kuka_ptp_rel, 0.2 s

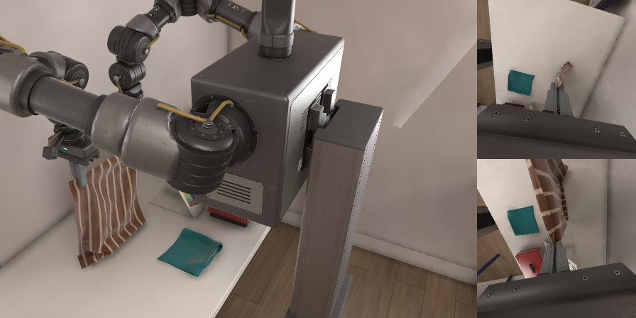R joints 108 10 -116 104 -63 12 -87, 493 -89 344, 0 0 -100, 100 0 0, 3. L joints 108 17 -116 108 -65 10 89, 492 133 344, 0 0 -100, 100 0 0, 2. Torso joints 934. Base. Camera -228 745 977, 36 -76 -54, -90 -44 2

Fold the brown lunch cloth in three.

R: PTP_REL {A1 -3.60, A2 -0.28, A3 -0.82, A4 5.96, A5 1.03, A6 -6.50, A7 5.42}
R: GRIP(0.4)
L: PTP_REL {A1 -3.76, A2 0.02, A3 -0.69, A4 6.04, A5 0.81, A6 -6.56, A7 5.29}
L: GRIP(0.0)
